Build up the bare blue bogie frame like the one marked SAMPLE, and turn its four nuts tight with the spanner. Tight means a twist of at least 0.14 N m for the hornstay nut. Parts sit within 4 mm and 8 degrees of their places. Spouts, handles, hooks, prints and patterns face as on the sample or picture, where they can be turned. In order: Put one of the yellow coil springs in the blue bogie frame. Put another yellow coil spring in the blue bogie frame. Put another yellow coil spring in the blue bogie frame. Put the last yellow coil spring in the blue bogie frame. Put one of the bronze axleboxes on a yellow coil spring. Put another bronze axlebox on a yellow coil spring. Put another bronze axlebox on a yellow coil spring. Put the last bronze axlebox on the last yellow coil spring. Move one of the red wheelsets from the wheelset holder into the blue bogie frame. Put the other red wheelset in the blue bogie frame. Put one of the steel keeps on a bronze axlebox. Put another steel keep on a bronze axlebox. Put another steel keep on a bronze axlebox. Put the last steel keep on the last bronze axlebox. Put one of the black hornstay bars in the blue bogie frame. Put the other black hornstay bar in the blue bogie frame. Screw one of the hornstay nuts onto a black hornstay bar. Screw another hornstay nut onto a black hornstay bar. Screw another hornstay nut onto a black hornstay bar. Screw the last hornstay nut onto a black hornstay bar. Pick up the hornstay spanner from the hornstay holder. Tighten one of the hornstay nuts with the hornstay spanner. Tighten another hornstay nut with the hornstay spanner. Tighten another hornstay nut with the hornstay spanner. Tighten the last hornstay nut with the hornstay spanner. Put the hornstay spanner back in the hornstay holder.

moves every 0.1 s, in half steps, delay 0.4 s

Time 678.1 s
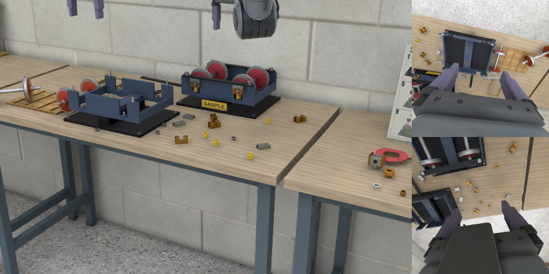C522 R521576652500600500588500452094e529551567 L407568665500600500412500548094e354459633

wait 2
R500506496501500502500
R501512488500500504500
R501520479500500504500
R502528472501500506500
R505534464503500510500
R507540456503500510500
R509546446503502510500
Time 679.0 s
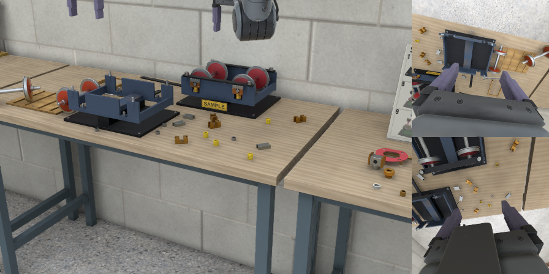C522 R521579649498600500588502452094e529553563 L407568665500600500412500548094e354459633

R511548437503502510500
R516550428503502510500
R518550420502504508500e467514411
R520550410501504506500e465508406
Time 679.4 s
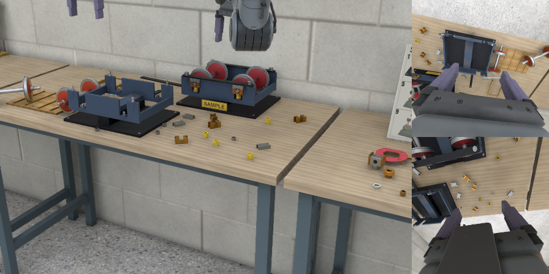C522 R522587640490599502587510452094e525557551 L407568665500600500412500548094e354459633

R523548402502504504500e468500400
R526542395503504501500e471494396
R531536391501504497500e471486396
R532530388498504496500
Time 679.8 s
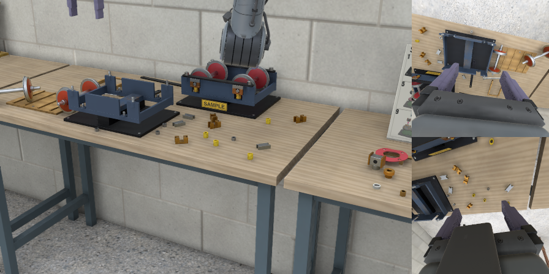C522 R526598622484599504585516450094e518560532 L407568665500600500412500548094e354459633

R531522387497502495500
R529514387498500492500
R529508392497500490500
R528500399497498490500
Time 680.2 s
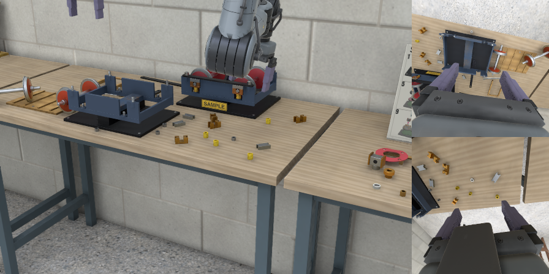C522 R532606598485599506584516448094e511557509 L407568665500600500412500548094e354459633

R528494408497496490500
R524492417496496491500
R521488429496496491500
R519488439496496493500
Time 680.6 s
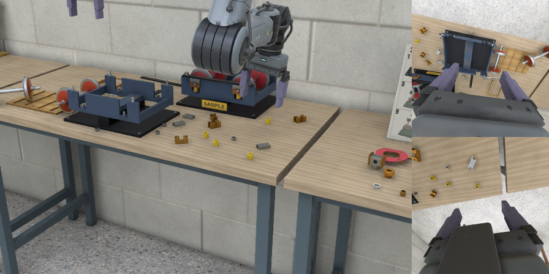C522 R538608574491599504585510448094e505549489 L407568665500600500412500548094e354459633

R514488451496496493500
R510490466497496495500
R509494478498498496500
R502498490
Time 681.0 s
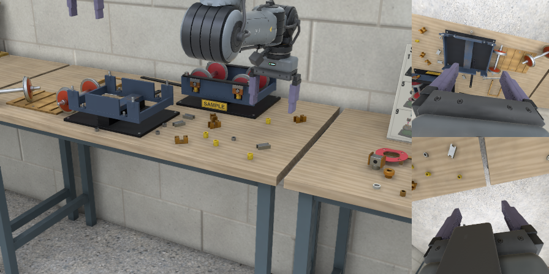C522 R543606558497600501587503450094e501540478 L407568665500600500412500548094e354459633

R501498497
hold
hold
hold
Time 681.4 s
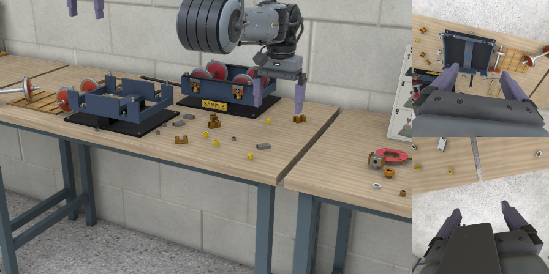C522 R544604552500600500588500452094e501536473 L407568665500600500412500548094e354459633

L500502500
L501506497499498498500
L504512496498498496500e494518496
L507518492497496495500e490532494
L513526489496496493500e491542495
L517534485495496494500e490548498
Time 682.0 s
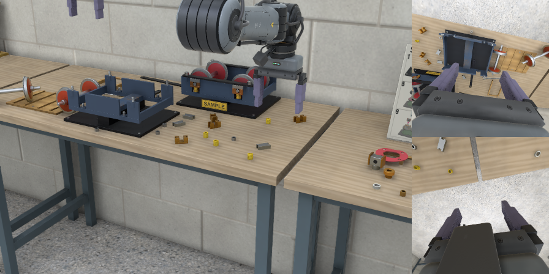C522 R544604552500600500588500452094e501537473 L407568665500600500412500548094e353459633

L526540480494496492500e494556501
L535546476493496490500e496568500
L545550473492498488500
L558554469489500487500e507582505
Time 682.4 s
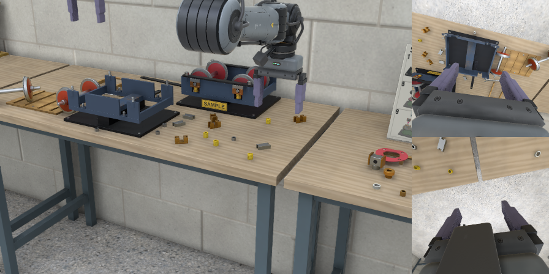C522 R544604552500600500588500452094e501537473 L410573663505600497411505546094e351468632

L571554463488504488500e517586512
L586552462489508487500e531592518
L597552457489512487500e543590523
L605548450489516487500e554586529
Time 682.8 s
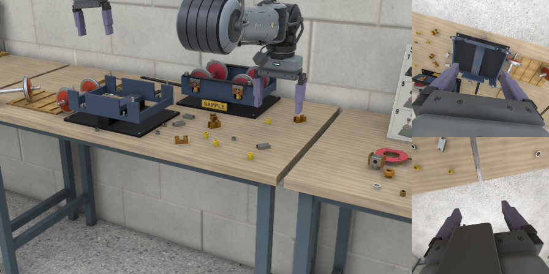C522 R544604552500600500588500452094e502537473 L418583657512599491411515543094e352484633

L612540451492520488500e566580534
L615532448493526490500e577572538
L615524448496530493500e590562543
L611520450500534496500e598552545
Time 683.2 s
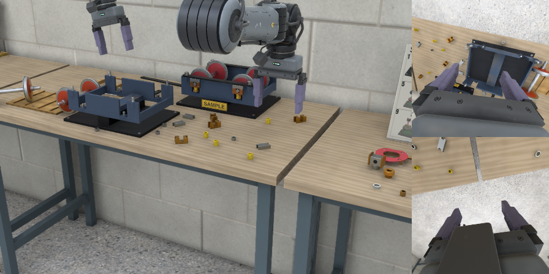C522 R544604552500600500588500452094e502537473 L441596646521596480418529549094e361504638

L605514450503536496500e604540544
R500500500 L595508453505538497500e608526543
L585506460511540499500e609512540
L573504466513540500500e610500537
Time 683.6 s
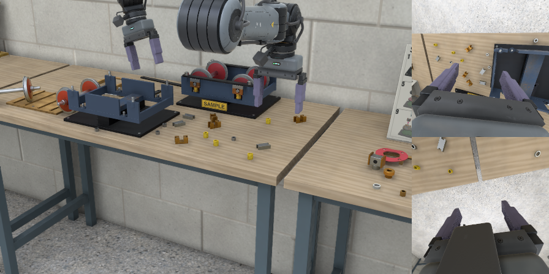C522 R544604552500600500588500452094e502537473 L463602636522594473430534562094e380518647

L563502474515538504500e605492533
L552500483518536505500e600486526
L545498491520534504500e593478521
L535500498520532504500e584474517
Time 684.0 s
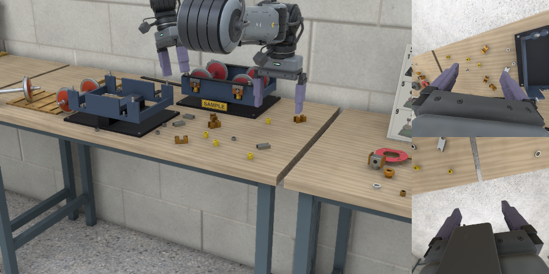C522 R544604552500600500588500452094e502536473 L483604626515595473452531582094e405521655

L530500503518528505500e575474512
L525498506518524505500e566474508
L518496509515520504500e554476505
L513498509513516503500e541480502
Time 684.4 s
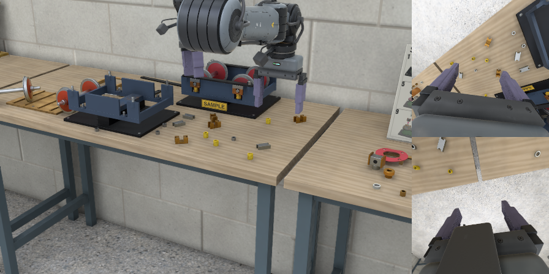C522 R544604552500600500588500452094e502537473 L494604623506598484476517596094e426517660

L508498507511512504500e531486500
L507498505508508503500e522490500
Le510494502
hold
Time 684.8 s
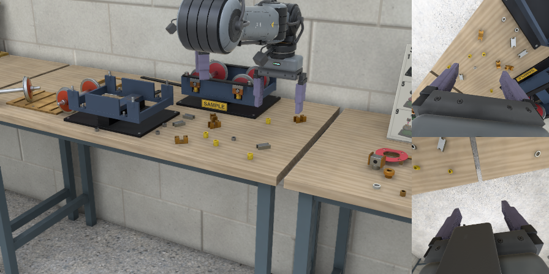C522 R544604552500600500588500452094e501537473 L499603624501600496493504600094e438512661

hold
hold
L500500500500500500460
L500500500500500500460
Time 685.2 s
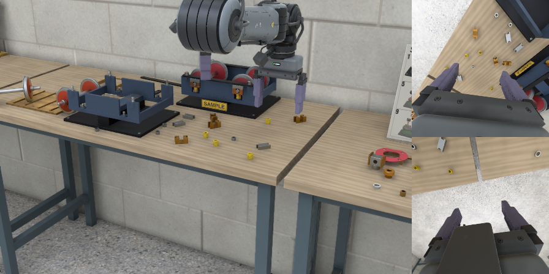C522 R544604552500600500588500452094e501537473 L500603625500600500498500600094e441511661

L500502500500500500460e504492503
L500502500500500500460e504488504
L500500500500500500460
L500500500500500500466
hold
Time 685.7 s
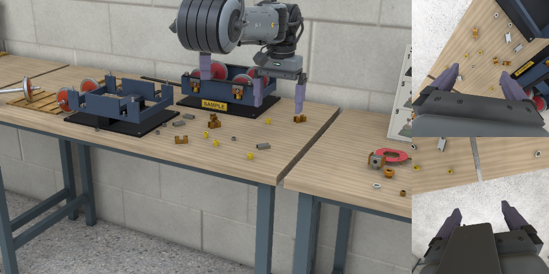C522 R544604552500600500588500452094e501537473 L500603625500600500498500600084e441510661

hold
L500504500
L499528498e505504497
L499558498e506518490
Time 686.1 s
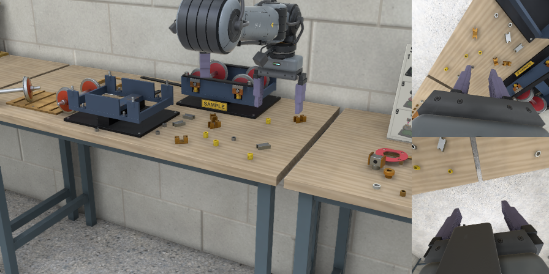C522 R544604552500600500588500452094e501537473 L500603625500600500498500600028e442509661

L502578499
L500590500
L500594500499500498500
L499592498
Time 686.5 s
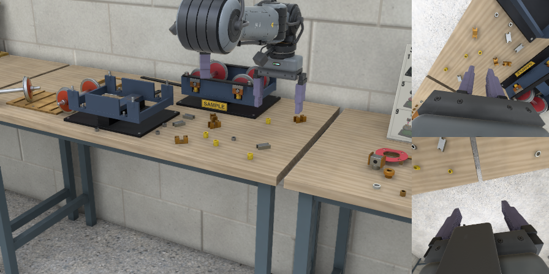C522 R544604552500600500588500452094e501537473 L500608625500600500498500600028e443511660

L498582501
L500568500
L500546500
L500526500
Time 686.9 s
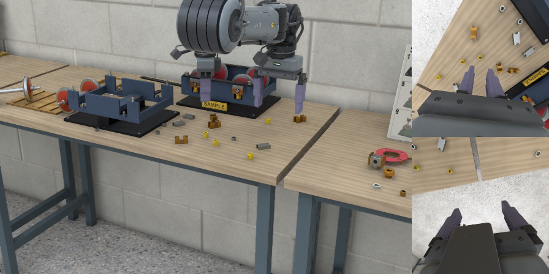C522 R544604552500600500588500452094e502537473 L500628625500600500498500600028e443522654

L500512500
L500506500
hold
hold
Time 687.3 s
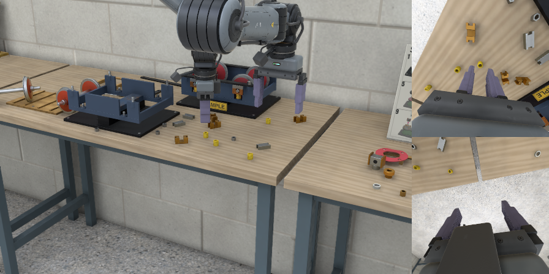C522 R544604552500600500588500452094e501537473 L500641625500600500498500600028e444527650

L500500500
hold
L500502500
L502516499
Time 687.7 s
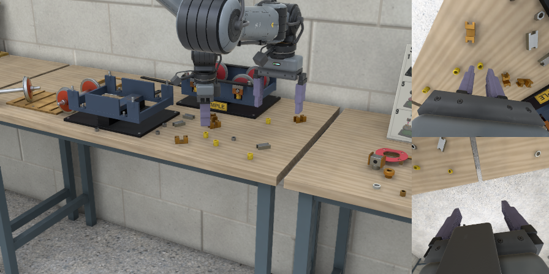C522 R544604552500600500588500452094e501537473 L500642625500600500498500600028e445527649

L503530501
L500538500
L501538502
L500530500
L500518500500500500483
L500508500
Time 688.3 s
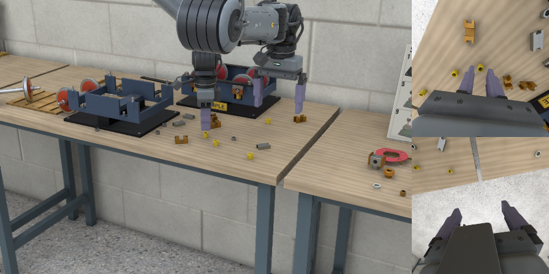C522 R544604552500600500588500452094e501537473 L500648625500600500498500600028e446530647

L502504499
hold
hold
hold
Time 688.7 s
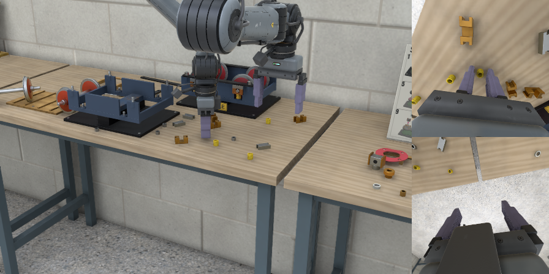C522 R544604552500600500588500452094e501537473 L500652625500600500498500600028e447532644

hold
L498500501500500500496
hold
L500500500
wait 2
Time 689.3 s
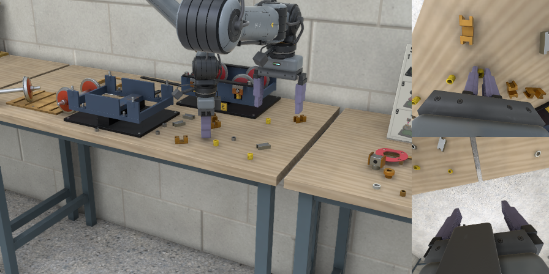C522 R544604552500600500588500452094e501537473 L500652625500600500498500600015e447533644

L500490500
L499474503
L491450513500506500500e487468533
L481434525500512500500
L468430545500516500500
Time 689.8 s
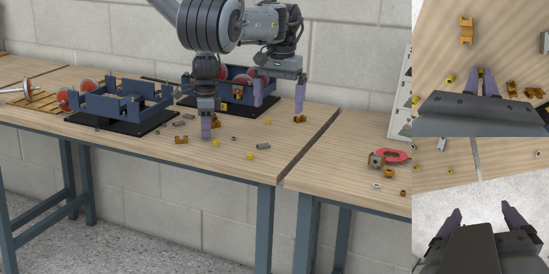C522 R544604552500600500588500452094e501537473 L500652625500600500498500600015e447532644

L457438557499518503500
L450446567499518503500
L448454570500518500500e444446541
L444460572500518500500e443446535
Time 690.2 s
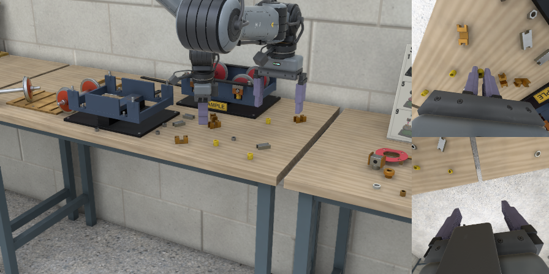C522 R544604552500600500588500452094e501536473 L496639630501600500506500600015e441523653

L443464575500518500500e444450527
L444468577500518500500
L443472575500518500500
L441474576500518500500
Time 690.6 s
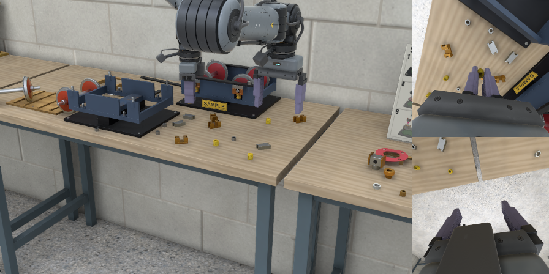C522 R544604552500600500588500452094e501537473 L483627648500600500521500598015e429512662

L442474578500518500500
L442478578500518500500e459460507
L445486574500518500500
L458506559500516500500
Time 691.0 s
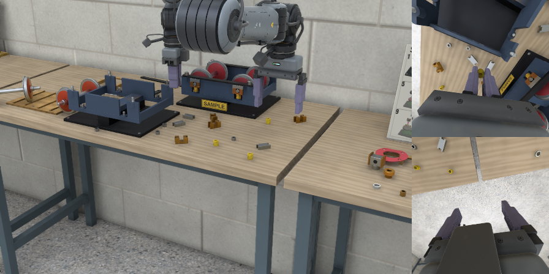C522 R544604552500600500588500452094e501537473 L473621663500600500533500594015e417503666

L470528539501512502500
L486530518
L497522504
L500512500
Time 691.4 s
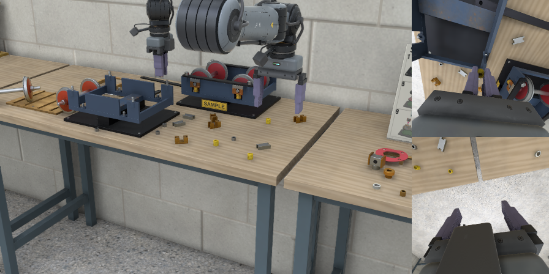C522 R544604552500600500588500452094e501537473 L461619679500600500546500589015e410497667

L500508500
hold
hold
hold
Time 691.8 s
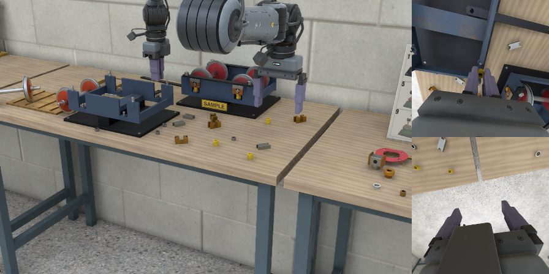C522 R544604552500600500588500452094e501537473 L460624681499600500548500588015e411500666

L502502499
L502510499500502500500
L502530499
L500546500
L500552500
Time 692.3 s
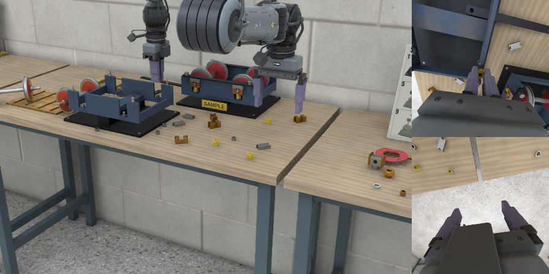C522 R544604552500600500588500452094e501537473 L460625681499600500548500588015e411500666

L500548500
L500534500
L500518500
L500508500
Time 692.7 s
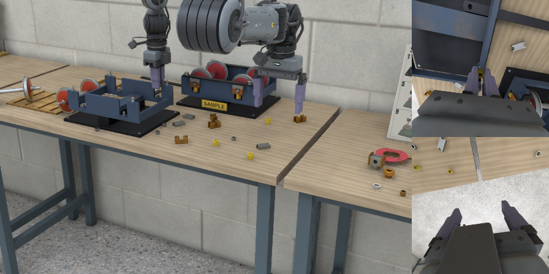C522 R544604552500600500588500452094e501537473 L460633681499600500548501587015e415506665

hold
hold
L500502500500500500510
L500502500500500500506
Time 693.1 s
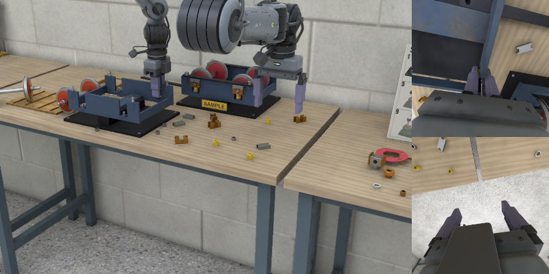C522 R544604552500600500588500452094e501537473 L460638681499600500549500587014e417510663

hold
hold
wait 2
L500490500
L500474500e494478510
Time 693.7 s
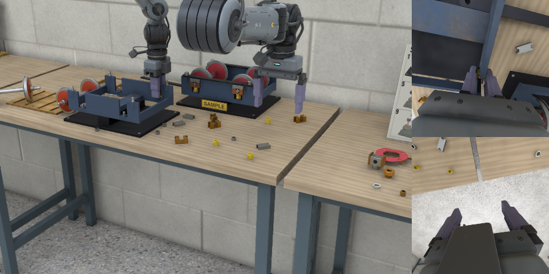C522 R544604552500600500588500452094e501537473 L460639681499600500549500587020e417510663

L501450502
L501424502
L505420488500498500508
L522438467500496500500
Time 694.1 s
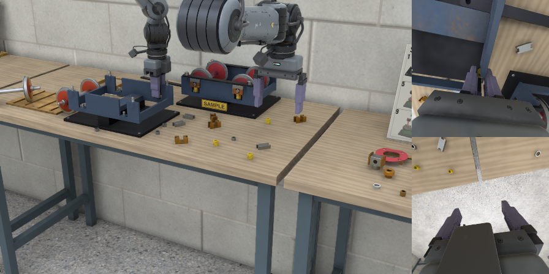C522 R544604552500600500588500452094e501537473 L460635681499600500549500587020e417508664

L540466440498496501500
L555492422498496501500e532506502
L563508411500494500500e551520499
L563516406500494500500
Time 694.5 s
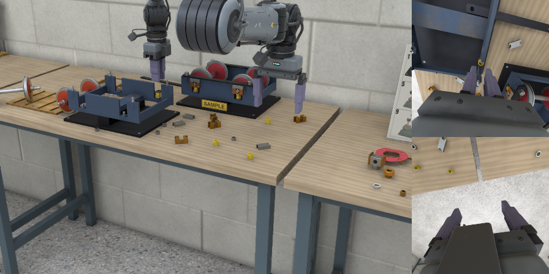C522 R544604552500600500588500452094e501537473 L462621678500600501547500588020e410498667

L563518406500494500500
L562518409500494500500
L564518408499494498500e567536482
L561520407498494501500
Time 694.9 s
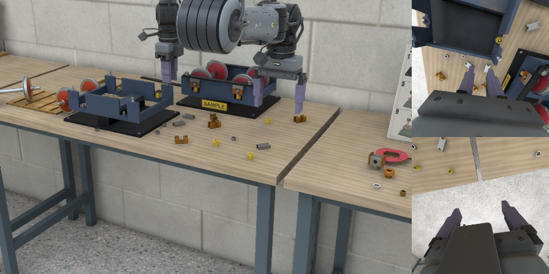C522 R544604552500600500588500452094e501537473 L474621659499600500544500590028e419502666

L562522409498494501500
L563524411499494498500
L561528412500494500500
L559534413500494500500e574544450
